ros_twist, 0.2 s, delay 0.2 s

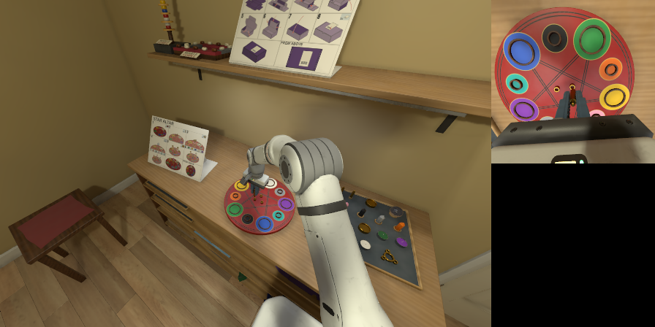R 481 464 84, 1 1 -100, 0 100 1, 11. Base. Camera -6 196 743, 63 42 -65, 55 -83 0

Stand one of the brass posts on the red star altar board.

twist: {linear: {x: 0.005, y: -0.004, z: -0.026}, angular: {x: 0.00, y: 0.00, z: 0.00}}
gripper: {position: 0.000}
cmd_vel: {linear: {x: 0.000, y: 0.000}, angular: {z: 0.00}}
